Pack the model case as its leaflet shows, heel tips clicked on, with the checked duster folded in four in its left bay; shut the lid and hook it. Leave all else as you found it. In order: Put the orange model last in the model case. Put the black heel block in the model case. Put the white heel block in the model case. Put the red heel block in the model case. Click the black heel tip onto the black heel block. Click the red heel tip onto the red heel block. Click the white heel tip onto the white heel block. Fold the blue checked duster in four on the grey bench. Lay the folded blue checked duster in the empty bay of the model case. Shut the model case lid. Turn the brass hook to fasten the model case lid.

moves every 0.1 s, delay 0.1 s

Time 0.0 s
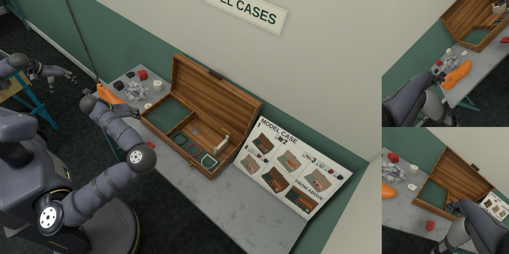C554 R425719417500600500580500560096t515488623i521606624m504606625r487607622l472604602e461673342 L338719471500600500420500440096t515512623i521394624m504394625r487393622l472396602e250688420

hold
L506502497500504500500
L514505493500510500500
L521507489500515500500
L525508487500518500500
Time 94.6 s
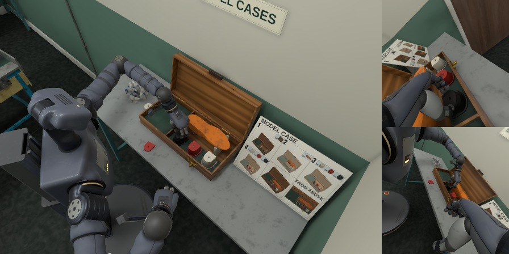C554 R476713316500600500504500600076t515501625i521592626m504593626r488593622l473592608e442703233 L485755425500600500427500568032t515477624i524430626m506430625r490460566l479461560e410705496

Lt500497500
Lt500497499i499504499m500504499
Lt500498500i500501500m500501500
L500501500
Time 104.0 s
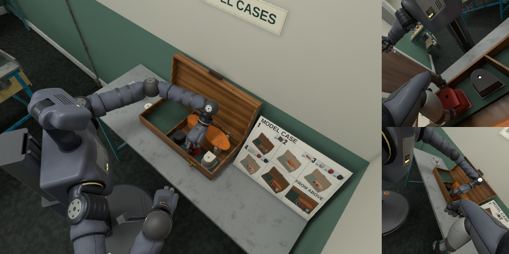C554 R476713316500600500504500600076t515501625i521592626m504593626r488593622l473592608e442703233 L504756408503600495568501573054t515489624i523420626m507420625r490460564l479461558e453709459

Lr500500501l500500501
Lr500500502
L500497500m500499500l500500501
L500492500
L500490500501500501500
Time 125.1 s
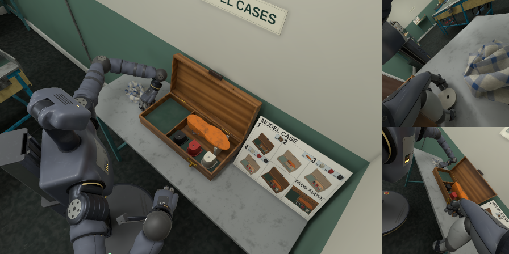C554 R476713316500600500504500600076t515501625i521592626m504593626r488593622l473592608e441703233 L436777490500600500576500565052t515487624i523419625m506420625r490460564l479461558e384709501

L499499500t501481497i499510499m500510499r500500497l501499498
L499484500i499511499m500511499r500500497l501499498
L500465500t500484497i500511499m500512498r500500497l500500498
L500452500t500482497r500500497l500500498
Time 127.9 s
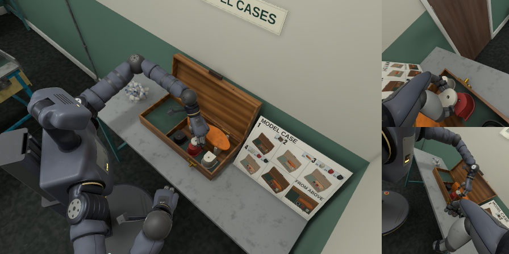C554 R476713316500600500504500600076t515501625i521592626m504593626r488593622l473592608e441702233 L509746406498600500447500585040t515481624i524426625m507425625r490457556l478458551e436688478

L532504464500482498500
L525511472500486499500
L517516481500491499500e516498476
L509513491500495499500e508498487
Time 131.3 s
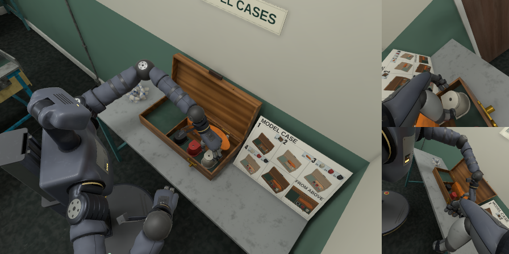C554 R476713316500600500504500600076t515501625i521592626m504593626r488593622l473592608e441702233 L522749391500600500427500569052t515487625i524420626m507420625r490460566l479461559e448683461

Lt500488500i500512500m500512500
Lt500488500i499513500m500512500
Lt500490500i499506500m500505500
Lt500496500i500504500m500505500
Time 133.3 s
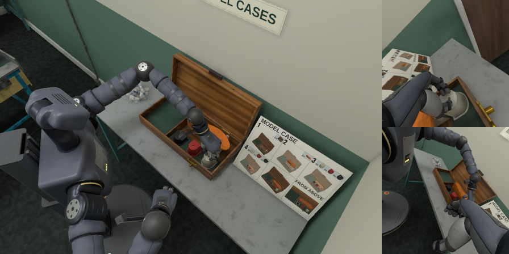C554 R475713316500600500504500600076t515501625i521592626m504593626r488593622l473592608e441702233 L522752390501600499427501569016t515468623i523438625m506436625r490460566l478461559e449684460

hold
Lt499509502
L497511505501500501500t499519502i501484501m500489501
L493497511502499501500t499529501i501475500m500480500
L486485519503497501500t499532500i500474499m500479500
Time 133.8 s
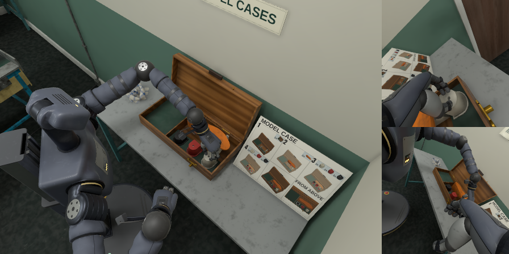C554 R475713316500600500504500600076t515501625i521592626m504593626r488593622l473592608e441702233 L521752391500600500427500568028t515473624i524431625m506431625r490460566l478461559e449684461

L480474526503495501500t500512499i500485499m500488500e477474518
L473476532504494501500t500495500i500503500m500501500e472472521
L469487536505493501500t500490500i500509501m500505500
L469496537505493501500t500492500m500505500
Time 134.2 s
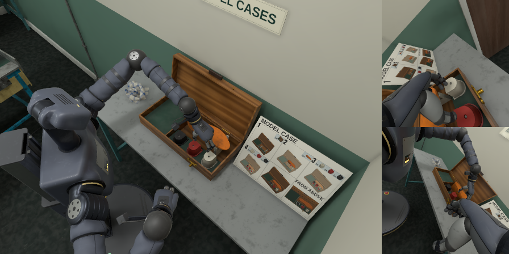C554 R476713316500600500504500600076t515501625i521592626m504593626r488593622l473592608e442703233 L512743403499600506422495562061t514492625i524414625m506417625r490460566l478461559e440675468

L470500538505493501500
L470500539505492501500e468489520
L469500538506492502500i500501500e467489518
L469500536506493502500e467500522
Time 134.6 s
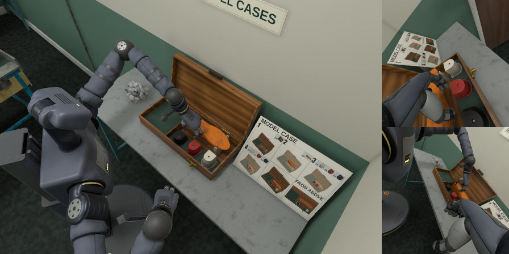C554 R476713316500600500504500600076t515501625i521592626m504593626r488593622l473592608e441702233 L498743420497599513415490552051t515486624i524420625m506420625r490460566l478461559e426669478

L471500536505494501500e467509524
L474500533504494501500e470509520
L478501527504495502500e475511517
L485501518503497501500e484513512
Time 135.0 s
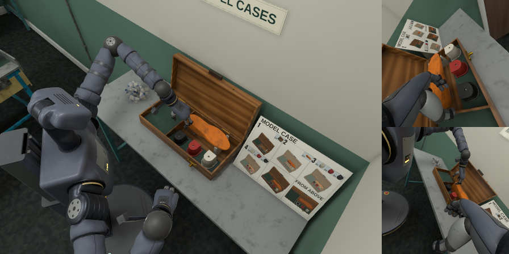C554 R476713316500600500504500600076t515501625i521592626m504593626r488593622l473592608e441702233 L486743435494598519411486543050t515486624i524421625m506420625r490460566l478461559e411671487

L494500508e493508506
Le500501500
hold
hold
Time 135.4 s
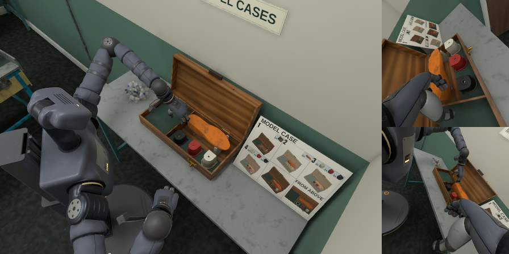C554 R476713316500600500504500600076t515501625i521592626m504593626r488593622l473592608e441702233 L483743438493598521410485542050t515486624i524421625m506420625r490460566l478461559e407674491

B500500502
B500500510
B500500521
R500500501 L499500501500499500500 B500500533
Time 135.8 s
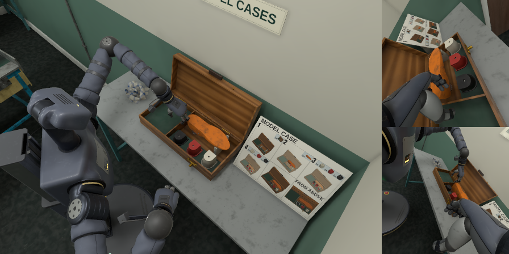C554 R477713317500600500503500600076t515501625i521592626m504593626r488593622l473592608e443703233 L482743440492598521410484540050t515486624i524421625m506420625r490460566l478461559e406674491

B500500543
B500500553
R500500501 B500500560
L499500501 B500500567
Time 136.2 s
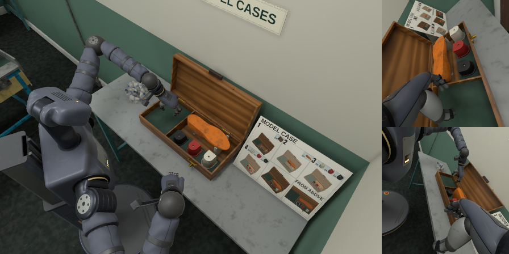C554 R481713331500600500489500599076t515501625i521592626m504593626r488593622l473592608e458702242 L470743453489598519405484526050t515486624i524421625m506420625r490460566l478461559e389674493

R500500501 B500500572
B500500577
B500500579
B500500580
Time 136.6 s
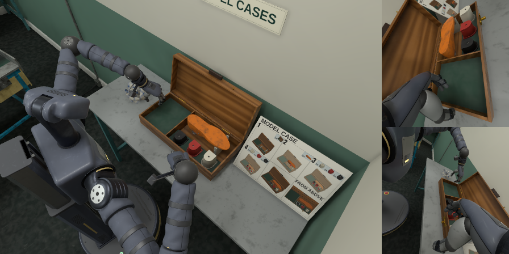C554 R485713354500600500467500595076t515501625i521592626m504593626r488593622l473592608e481702261 L447743470485598516401484505050t515486624i524421625m506420625r490460566l478461559e361674492

L500500500 B500500580
B500500578
B500500573
B500500567
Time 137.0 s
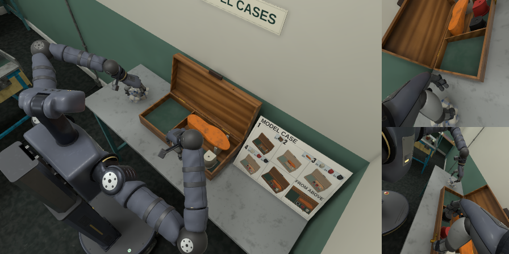C554 R484713379500600500446500584076t515501625i521592626m504593626r488593622l473592608e501702287 L419743483482598513403485482050t515486624i524421625m506420625r490460566l478461559e330674483

B500500561
B500500553
B500500543
L501500500 B500500533
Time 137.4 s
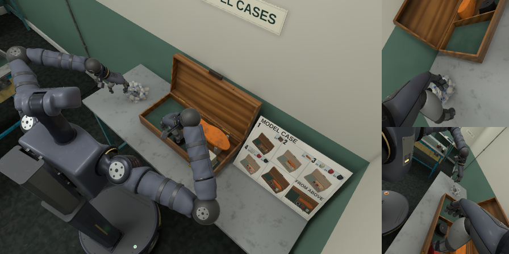C554 R479713396500600500432500574076t515501625i521592626m504593626r488593622l473592608e513702311 L397743488480598509408485465050t515486624i524421625m506420625r490460566l478461559e308674471

R501500499 B500500523
B500500512
R501500498 L501500499
hold
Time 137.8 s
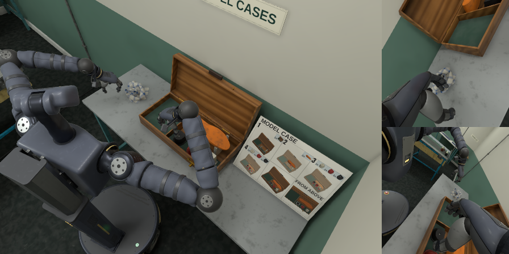C554 R476713402500600500428500569076t515501625i521592626m504593626r488593622l473592608e516702321 L390743488480598508410485460050t515486624i524421625m506420625r490460566l478461559e300674466

hold
hold
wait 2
Lt500503501i500495501m500498500r500500501
Lt500512501i499486501m500491501r500503514l501503507
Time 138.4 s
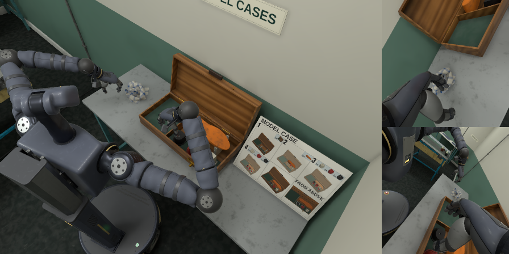C554 R477713401500600500428500570076t515501625i521592626m504593626r488593622l473592608e516703320 L390743488480598508410485460050t515486624i524421625m506420625r490460566l478461559e300674466

Lt500520500i498479500m499482501r498486543l501499528
Lt501522498i497480498m498478500r497457553l497473546
Lm498483499r497432537l492443538
Lr499452513l493442515
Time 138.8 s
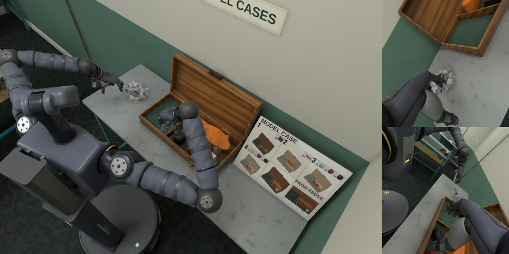C554 R477713401500600500428500570076t515501625i521592626m504593626r488593622l473592608e516703320 L390743488480598508410485460089t515505625i522399626m505403627r488448609l479459590e300674466

Lr500473499l496461495
Li500499500r501491498l500485494
R498501504t500504500i500496500m500495500r500496500l500495501 L500501502t500496501i500505501m500505500r500503499l500514503
R493506518500503500500t500511500i500489500m500488500r500489500l500488501 L501504512t500488501i500512501m500512500r500512500l501526505
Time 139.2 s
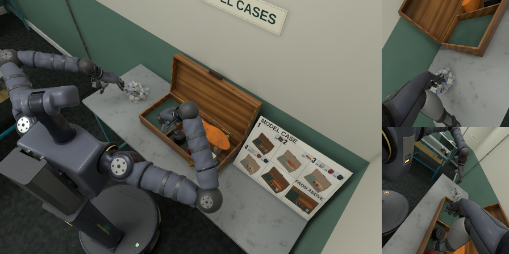C554 R477713401500600500428500570076t515501625i521592626m504593626r488593622l473592608e516703320 L390743488480598508410485460096t515512623i521395624m504394625r487395622l472399604e300674466

R487511533500506500500t500511500i500489500m500488500r500489500l499488501 L501507522t500485501i500511500m500512500r500512500l500505503
R483515545500507500500t500510500i500489500m500488500r500489500 L501508526t500488500i500507499m500512500r500512500l500500501
R481516549501507500500t500510500i500488500m500487500r500488500l499492499 L501508526500501500500t499489500i500508499m500512500r500512500l500505500
R481516550501508500500t500510500i500489500m500494500r500488500l500497499 L502508525t499488500i500511500m500512500r500512500l501512500
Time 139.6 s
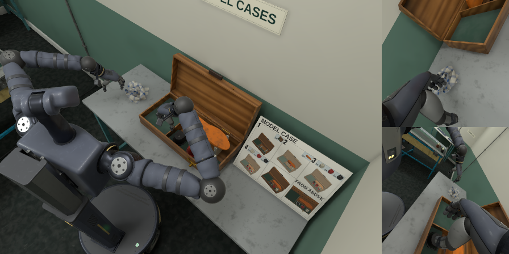C554 R472717413500600499433500574053t515512625i521580626m504580626r488581622l472579610e519698330 L391746496479598508410484460074t516497625i521408625m504407625r488409622l472412609e302676468

R481516550501508500500t500509500i500494500m500494500r500494500l500496500 L502507522t500488500i500512500m500512500r500512500l500510499
R480516550501508500500t500503500i500497500r500497500l500497500e502483549 L501505516t500490500i500512500m500512500r500512500l500503500e506502503
R480516550501508500500m500499500l500497500 L500504512t500491500i500512500m500512500r500505500l500504500e504500502
R481516550501508500500t500509498i500494499m500496499 L500504513t500492500i500505500m500505500r500505500e505502503
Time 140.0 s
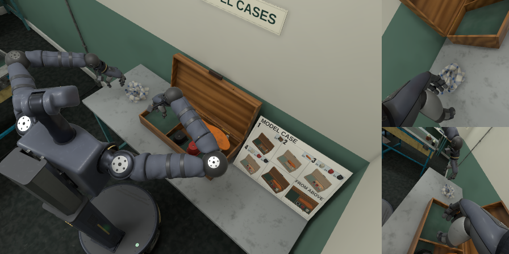C554 R463724435500600500442500581033t515523625i521570626m504570626r488571622l472573609e521691351 L391749505479598508409484461046t515484625i521422625m504423626r487425622l472425609e305678470

R481516550501508500500t500502500i500499500m500499500 L501505517t500497500i500505500m500504500r500503500e506504504
R481517550501508500500 L502506520t500500499i500501500m500501500
R481517550501508500500 L502506521500501500500t501495499i500505499m500503499
R481516550502508500500 L501507520t500499500i500501500m500501500
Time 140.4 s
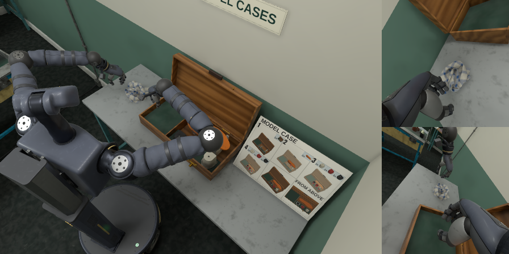C554 R455731456500600500451500587028t515526624i521568625m504569626r488570622l472572609e517686373 L392751512480598508409484461033t515478624i521430625m504430626r487430622l472428609e307680472

R480516550502508500500 L501507521t501493499i500504499m500502499
R481516550501508500500e476498546 L501506521t501487497i500507499m500504499
R481516551501509500500 L501506521t500501500i500499500m500499500
R481516551501509500500 L501506521
